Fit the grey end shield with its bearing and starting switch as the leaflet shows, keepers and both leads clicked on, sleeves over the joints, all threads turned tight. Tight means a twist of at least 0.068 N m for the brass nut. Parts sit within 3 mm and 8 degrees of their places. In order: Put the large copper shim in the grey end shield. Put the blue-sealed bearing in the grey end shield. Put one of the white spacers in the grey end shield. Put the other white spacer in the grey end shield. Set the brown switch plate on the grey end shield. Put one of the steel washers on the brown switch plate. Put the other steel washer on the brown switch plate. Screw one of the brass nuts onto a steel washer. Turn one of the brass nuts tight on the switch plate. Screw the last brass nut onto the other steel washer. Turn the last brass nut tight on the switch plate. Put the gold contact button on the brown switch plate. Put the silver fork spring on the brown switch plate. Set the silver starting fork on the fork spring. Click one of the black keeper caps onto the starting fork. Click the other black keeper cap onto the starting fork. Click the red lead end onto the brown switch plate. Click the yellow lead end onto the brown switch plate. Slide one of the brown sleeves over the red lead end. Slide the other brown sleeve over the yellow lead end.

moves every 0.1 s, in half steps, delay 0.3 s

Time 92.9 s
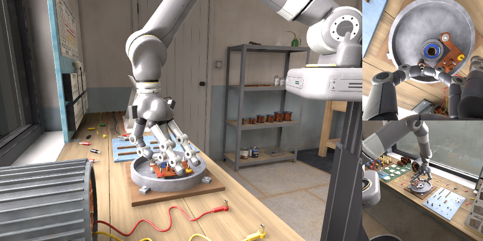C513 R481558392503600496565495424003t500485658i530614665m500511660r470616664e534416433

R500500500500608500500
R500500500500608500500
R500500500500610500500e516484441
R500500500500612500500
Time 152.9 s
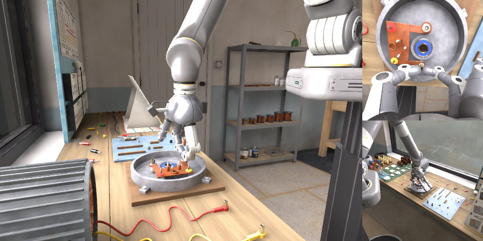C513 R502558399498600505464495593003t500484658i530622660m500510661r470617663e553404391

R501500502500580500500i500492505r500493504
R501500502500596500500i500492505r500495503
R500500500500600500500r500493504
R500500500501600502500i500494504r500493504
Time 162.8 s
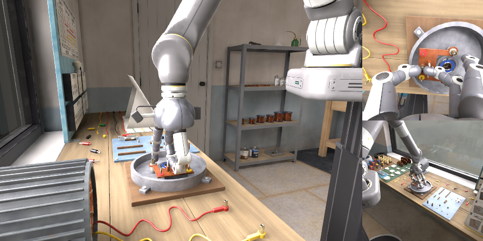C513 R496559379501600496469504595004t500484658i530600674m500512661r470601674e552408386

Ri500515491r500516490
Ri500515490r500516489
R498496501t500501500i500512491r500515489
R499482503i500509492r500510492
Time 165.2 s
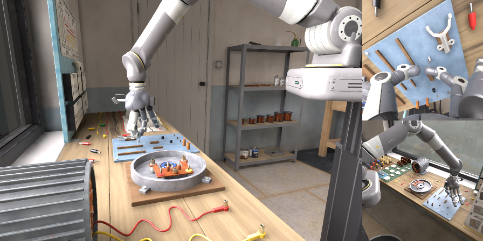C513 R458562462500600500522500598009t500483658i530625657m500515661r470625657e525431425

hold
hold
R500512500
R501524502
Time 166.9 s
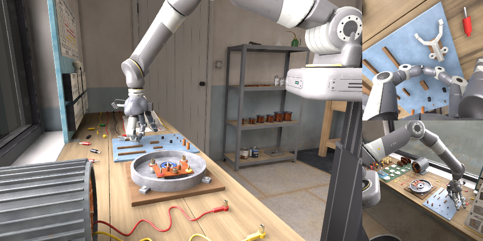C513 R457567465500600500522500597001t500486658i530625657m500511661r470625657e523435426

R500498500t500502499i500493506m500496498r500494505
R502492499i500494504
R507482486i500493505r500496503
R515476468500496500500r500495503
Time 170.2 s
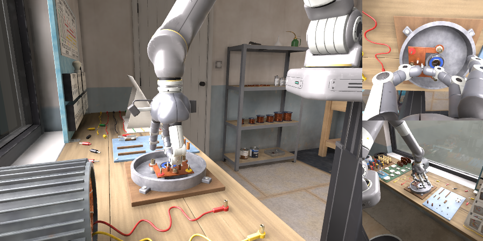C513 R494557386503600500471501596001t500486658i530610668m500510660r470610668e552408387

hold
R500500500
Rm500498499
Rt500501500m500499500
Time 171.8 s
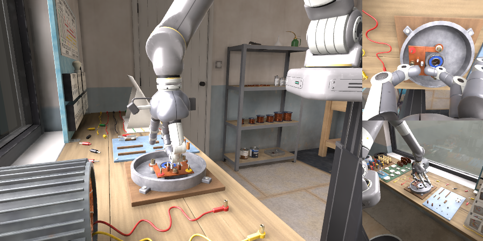C513 R494553386503600500471501596007t500483658i530624658m500514660r470624658e553406388

Ri500502498
R499500503500498500500t500496500m500504500
R492502517500494500500t500488500m500513500
R480502535500488500500t500485501m500515500
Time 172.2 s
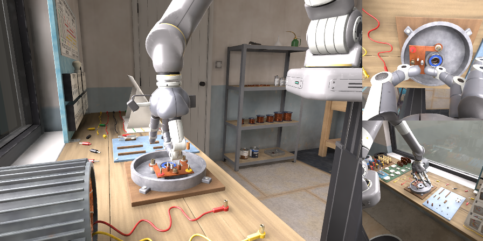C513 R494553386503600500471501596007t500483658i530623659m500514660r470624657e553406388

R468504560500480500500
R460506580500470500500
R452508594500458500500
R447508600498448501500t500499500
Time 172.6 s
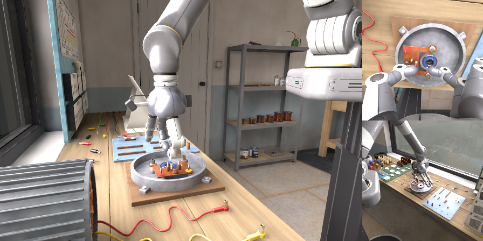C513 R490553393503600501462501593033t500471659i530623659m500527660r470624657e550407392

R446508603498442501500t500500499
R447508605499440503500
R446508603499438503500
R446508603498436501500
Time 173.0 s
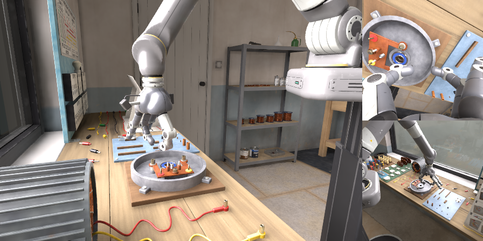C513 R479555415503600501430501571038t500468658i530623659m500529660r470624657e540411408

R446506603498436501500
R447508605498436501500
R448508602498440501500
R448508602499444503500
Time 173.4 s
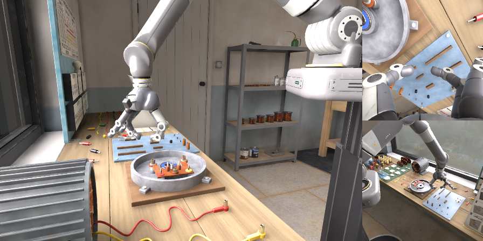C513 R467557438502600501404501529038t500468658i530623659m500529660r470624657e533417427

R449508599499452503500
R452508594498460501500
R461506574498470501500
R472504555501482502500
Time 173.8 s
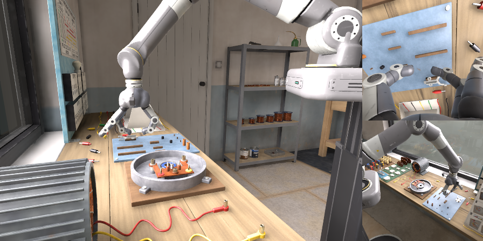C513 R454559463501600500402501482038t500468658i530623659m500529660r470624657e529427444

R483502533501492502500
R489500517501496502500
hold
hold
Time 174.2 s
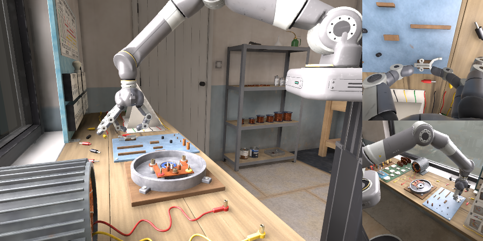C513 R448560474501600500405501470038t500468658i530623659m500529660r470624657e527435453

R500500500
hold
R500502500
R502512499
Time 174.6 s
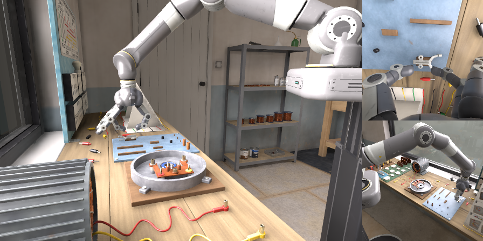C513 R448560475500600500405500470038t500468658i530623659m500529660r470624657e527436453

R501524497
R499526498
R500520500
R500510500
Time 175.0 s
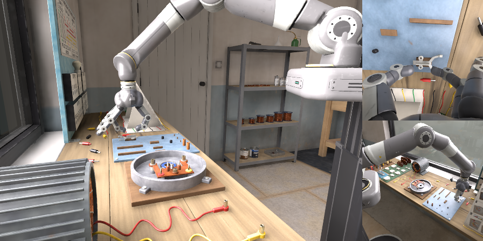C513 R448564474500600500405500470038t500468658i530623659m500529660r470624657e526438453

R500502500
hold
hold
Rt500505500i500502498m500495500
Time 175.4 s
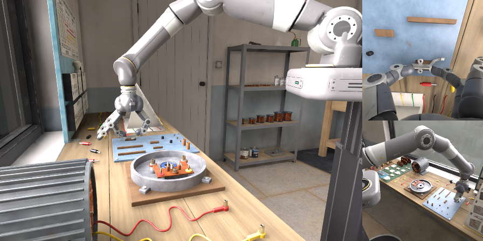C513 R448566474500600500405500470037t500468658i530623659m500529660r470624657e526439453

hold
Rt500505500m500495500
Rt500503500m500495500
Rt500499500m500498499
Rt500501498i500500499m500495497r500496504
Rt500503497i500496503m500492496r500493506
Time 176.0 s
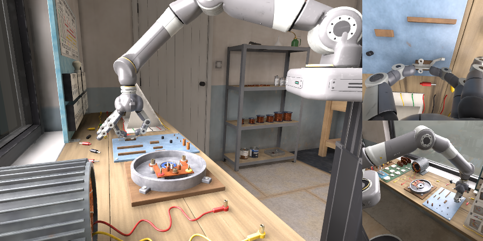C513 R448565474500600500405500470030t500472658i530622660m500525661r470624657e526439453

Ri500493506
Rt500506498i500493505m500492497r500492506
Ri500495504r500492506
R500498500i500496503r500492506
R500496500i500494504r500492505
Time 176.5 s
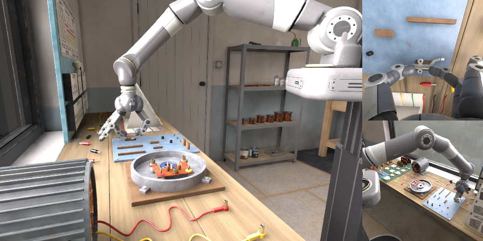C513 R448566474500600500405500470030t500471658i530614666m500524660r470618663e526439453

R504488495t500505498i500497502r500492505
R509480484500502500500r500492505
R521478459500512500500i500499501r500492505
R535482431500524500500
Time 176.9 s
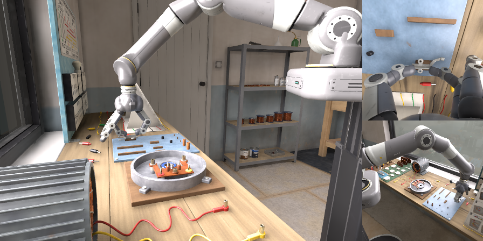C513 R448565474500600500405500470030t500471658i530608670m500524660r470608669e526438453

R545484410500536500500
R553484400500546500500i500501499
R555486396499554498500
R557486395499560498500e520452412
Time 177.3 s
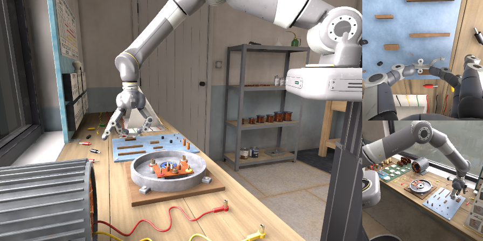C513 R454561463500600500401500483030t500471658i530607671m500524660r470600674e529427444

R557486395501564497500i500497501e524456407
R555484391501566497500i500495503
R554486394499566498500
R555486396500566500500i500494503
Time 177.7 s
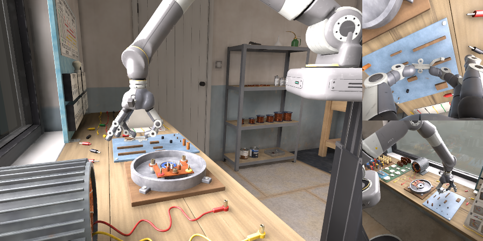C513 R466558440500600500404500526030t500471658i530607670m500524660r470600675e534415426

R555486396500564500500i500497502
R556486393499560498500
R554486397499554498500i500498501
R551488401500546500500i500500499
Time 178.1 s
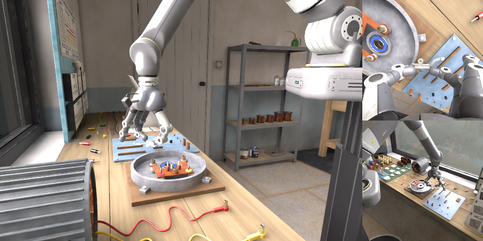C513 R478554416500600500429500571030t500471658i530601674m500524660r470600675e542408407

R545490412502536499500
R535490431501524497500i500499500
R523494456499514498500i500496502
R513498477
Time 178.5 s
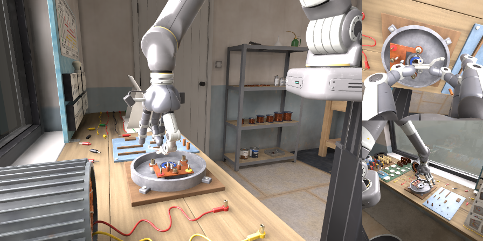C513 R490552394500600500462500592030t500471658i530599675m500524660r470600675e553405391

R505498489500502500500
R502498496500500500500
R500500500
hold
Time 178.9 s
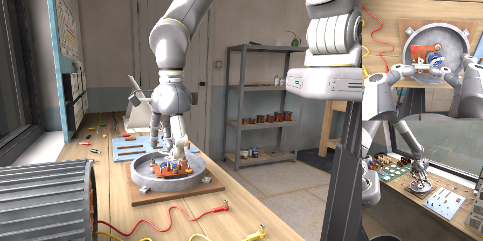C513 R495550385500600500471500596030t500471658i530596676m500524660r470600675e556404387

hold
hold
R500506500
R499512498
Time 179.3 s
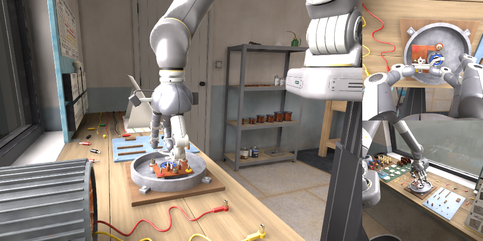C513 R495550384500600500471500596030t500471658i530596676m500524660r470600675e556404387

R499514498
R500512500
R500512500
R502512499
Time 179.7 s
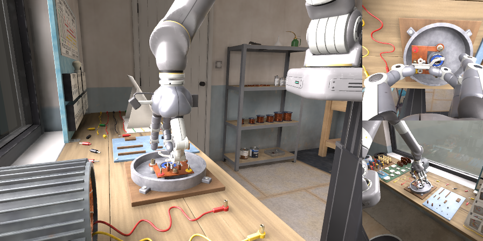C513 R495553384500600500471500596030t500471658i530596676m500524660r470600675e555405387

R502508499
hold
hold
Rt500504498i500499500m500494498
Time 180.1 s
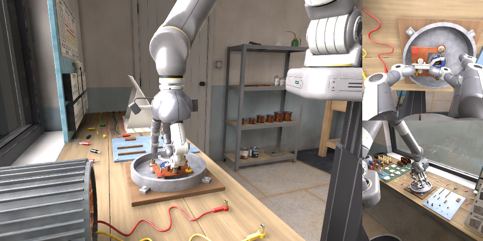C513 R495555384500600500471500596030t500471658i530596676m500524660r470600675e554407386

Rt500501499m500498499
Rt500499500i500501500m500501500
Rt500497500i500501500m500502500
Rt500496500m500503500
Rt500498500i500506497m500504500r500506497
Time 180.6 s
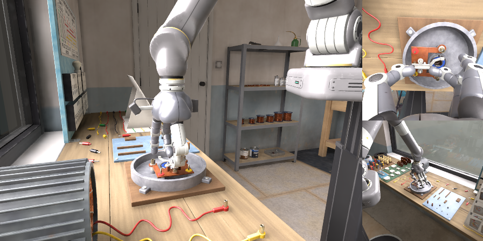C513 R495555384500600500471500596030t500471658i530595676m500525660r470600675e554406386

Ri500516491r500514491
Ri500517490r500514491
Ri500516490r500512492
R501492502i500513490r500512490
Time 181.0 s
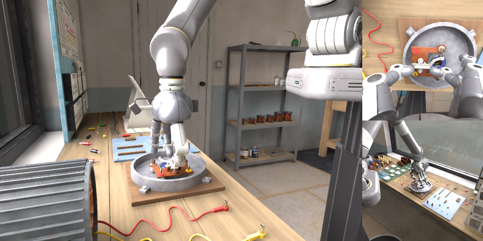C513 R495555384500600500471500596036t500469658i530599675m500528660r470603673e554406386

R501482502i500511491r500510492
R500476500r500508493
R500478500
R498486501i500502498
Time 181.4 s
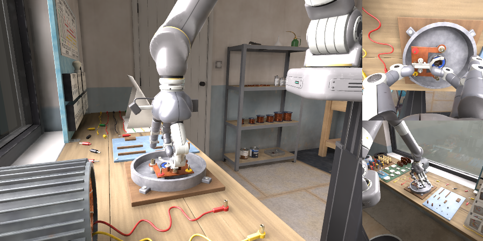C513 R495554384500600500471500596037t500469658i530618662m500529660r470618662e555405387

R498496501r500502498
hold
hold
R500504522t500504500m500496500
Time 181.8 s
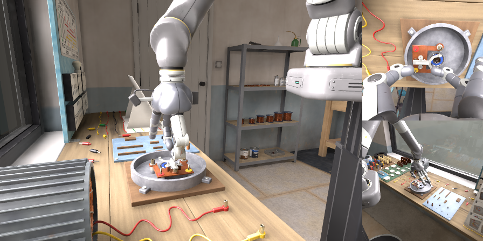C513 R495550384500600500471500596037t500469658i530624658m500529660r470622659e556404387

R498506547500498500500t500512500m500488500r500502498
R495510575500494500500m500488500
R495514600500492500500t500503500m500499499
R495518614500490500500t500501499i500498502m500495497r500502498
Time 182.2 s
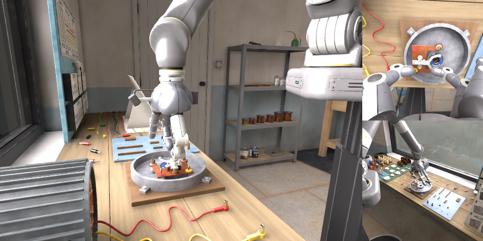C513 R495551387500600500471500596034t500470658i530624657m500527660r470622659e555403390

R492518621500488500500t500498500i500501500m500497500r500503497
R494518624500486500500t500502500
R494518624500486500500t500504500
R494518624500486500500t500503499i500499501m500496499
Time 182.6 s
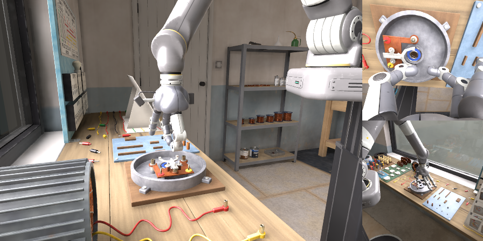C513 R493554410500600500464500593019t500477658i530624658m500519659r470621660e548404403

R493518623500486500500t500508496i500497503m500488493r500501499
R495518621500488500500t500501499i500501499m500498499r500504496
R495518614501490502500t500501501m500503502r500505496
R496514594501494502500m500507504r500505496
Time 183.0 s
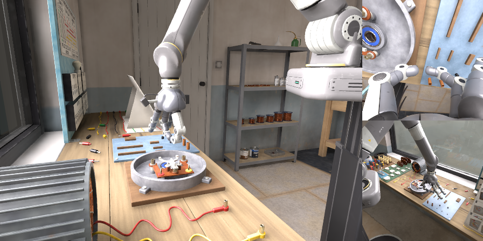C513 R492558437501600500453500589012t500480657i530624658m500515660r470620661e541407422

R495510568500496500500r500505496
R496504541
R500502522r500501499
R501502509
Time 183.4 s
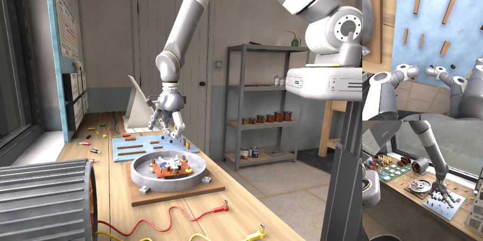C513 R491562460501600500448500585010t500482658i530625657m500515660r470624658e538411436

hold
hold
hold
R497512499
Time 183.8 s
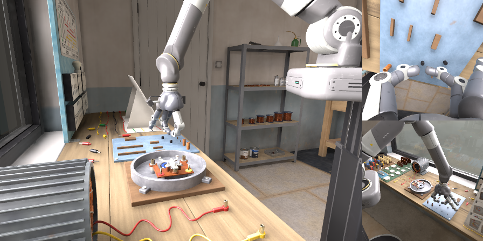C513 R490563465501600500447500585011t500481658i530625657m500516660r470625657e538411438

R497524499
R498526501
R500520500
R502510499
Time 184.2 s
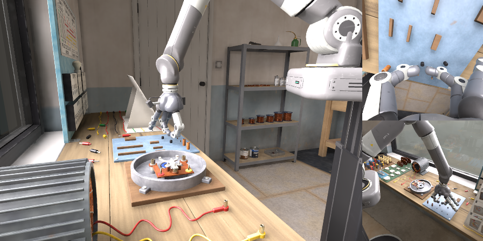C513 R490565465501600500447500585011t500481658i530625657m500516660r470625657e536413438

hold
hold
Rt500505500m500495500
hold
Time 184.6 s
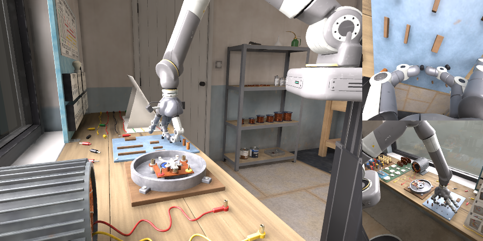C513 R490568465500600500447500585011t500482658i530625657m500516660r470625657e535415438

Rt500505500m500495500
Rt500504500m500495500
Rt500500499m500498499
Rt500502498i500497503m500494496r500497503
Rt500504496i500493506m500491494r500493506
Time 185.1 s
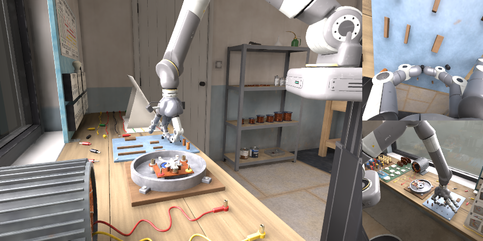C513 R490568465500600500447500585003t500486658i530625657m500512661r470625657e535415438

Rt500505496i500493506m500491494r500493506
Rt500507496i500492506m500490494r500492506
Ri500492506m500490495r500492506
R500498500i500492506r500492506
